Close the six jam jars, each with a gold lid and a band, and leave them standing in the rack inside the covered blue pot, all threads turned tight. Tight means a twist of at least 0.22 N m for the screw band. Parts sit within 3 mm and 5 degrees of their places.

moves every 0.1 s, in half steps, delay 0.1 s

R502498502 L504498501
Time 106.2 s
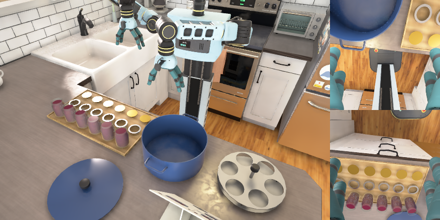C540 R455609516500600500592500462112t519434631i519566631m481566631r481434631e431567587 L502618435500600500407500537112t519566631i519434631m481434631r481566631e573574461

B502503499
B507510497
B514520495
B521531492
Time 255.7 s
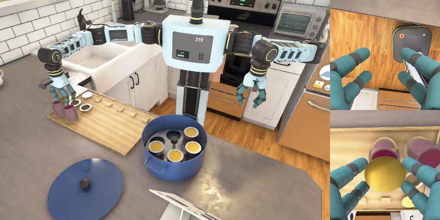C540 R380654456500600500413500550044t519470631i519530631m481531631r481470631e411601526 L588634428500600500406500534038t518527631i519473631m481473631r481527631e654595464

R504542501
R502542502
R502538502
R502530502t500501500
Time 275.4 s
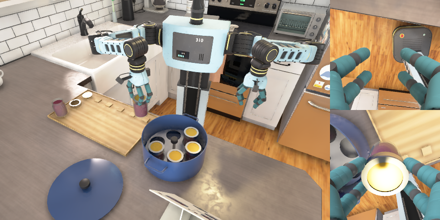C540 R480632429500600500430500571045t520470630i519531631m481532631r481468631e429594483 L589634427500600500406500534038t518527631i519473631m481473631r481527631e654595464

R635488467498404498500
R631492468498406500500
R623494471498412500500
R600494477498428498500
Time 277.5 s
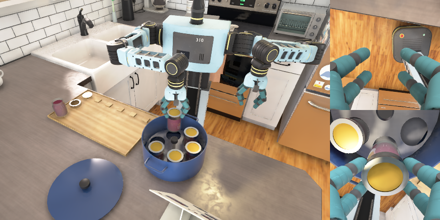C540 R511648420500600500400500500045t520470630i519531631m481532631r481468631e450600467 L589634427500600500406500534038t518527631i519473631m481473631r481527631e654595464

R499560504500500500500
R501546504
R499540504
R499538504
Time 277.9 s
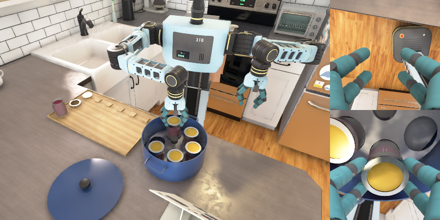C540 R511657420500600501400500500045t520470630i519531631m481532631r481468631e450603467 L589634427500600500406500534038t518527631i519473631m481473631r481527631e654595464

R499532504
R498520502
R498510502
hold
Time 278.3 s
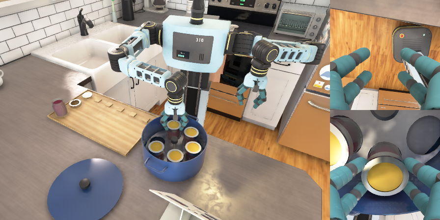C540 R511662420500600501400500500045t520470630i519531631m481532631r481468631e450606467 L589634427500600500406500534038t518527631i519473631m481473631r481527631e654595464

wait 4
R497498505
hold
hold
hold
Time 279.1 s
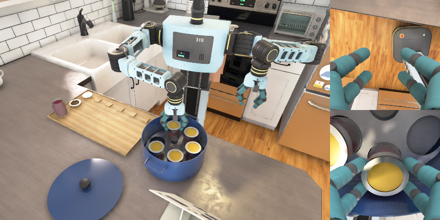C540 R511663420500600501400500500045t520470630i519531631m481532631r481468631e450606467 L589634427500600500406500534038t518527631i519473631m481473631r481527631e654595464

R498500502t499521495i500467489m500466489r500533489
Rt500507499i500488498m500488498r500512498
Rt500499500i500501500m500501500r500499500
Rt500497500i500503500m500503500r500497500
Ri500503500m500503500
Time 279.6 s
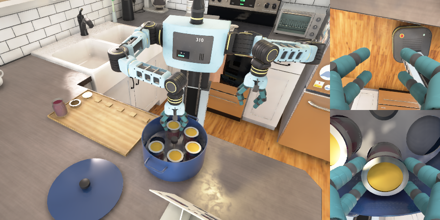C540 R511663420500600501400500500050t520467630i519534631m481535631r481466631e450606467 L589634428500600500406500534038t518527631i519473631m481473631r481527631e654595464

hold
R498496502r500499500
R499480504
R495460505t500499500m500499500
R482438513500504500500
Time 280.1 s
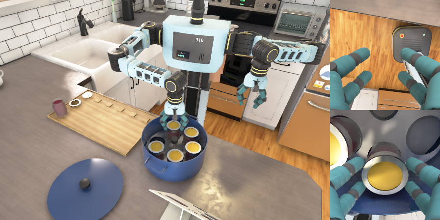C540 R511660420500600501400500500053t520466630i519535631m481536631r481464631e450605467 L589634427500600500406500534038t518527631i519473631m481473631r481527631e654595464

R463430526500506500500t499499500
R434444546500510500500m500500501
R407468567500512500500t499499501i500501500m500501500
R386488578500514500500
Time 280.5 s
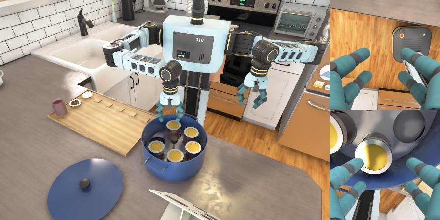C540 R502651426500600500400500504054t519465630i519535631m481536631r481464631e441601473 L589634427500600500406500534038t518527631i519473631m481473631r481527631e654595464

R377498585502514500500
R375506586502514502500
R377512585502514502500
R377518585502516502500
